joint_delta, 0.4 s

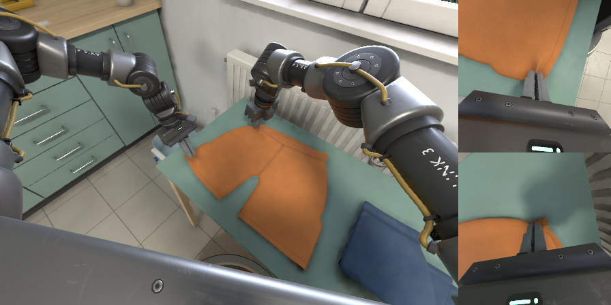R joints 93 -14 -128 42 -55 27 -72, 658 15 16, 10 10 -99, 73 -68 0, 3. L joints 99 37 -125 100 -46 24 35, 478 219 17, -22 -37 -90, -87 50 0, 4. Torso joints 576. Base. Camera 120 14 562, 58 11 -81, 19 -98 0

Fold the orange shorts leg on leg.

R504520522538507468510502 L505496502511495483510500 B500500500
